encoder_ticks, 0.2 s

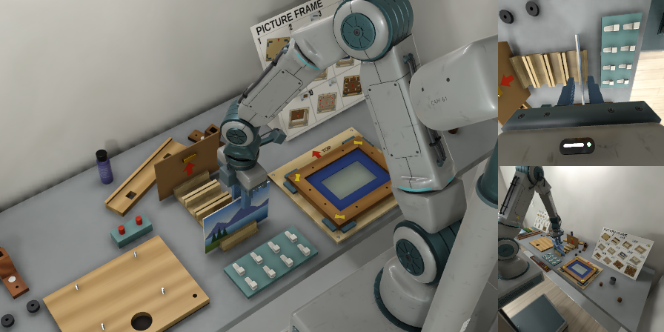R joints 4 29 25 123 -25 30 -52, 461 118 131, 3 0 -100, -100 -2 -3, 22. Torso joints 517. Base. Camera -302 643 1224, 55 -40 -73, -58 -81 0
2094,2382,2328,3451,1768,2395,1454,22,517,0,0,2048

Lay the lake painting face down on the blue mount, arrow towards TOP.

2094,2383,2327,3451,1768,2395,1454,3,517,0,0,2048
